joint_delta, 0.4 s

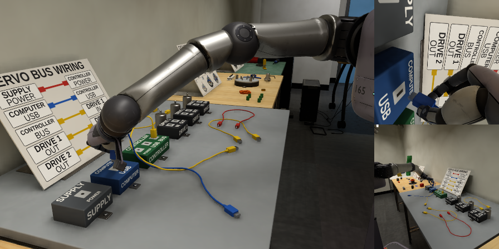R joints 94 -1 33 39 84 79 -125, 635 -194 912, -34 -64 -69, 89 -45 -2, 5, tips 16 26 105, 14 51 106, 6 38 52, -8 37 47. Torso joints 791. Base. Camera 589 535 1209, -18 -93 -31, -98 19 0

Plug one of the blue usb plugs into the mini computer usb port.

R492490482510478491457495t500511497i502489496m500500500r500500500 B500500500
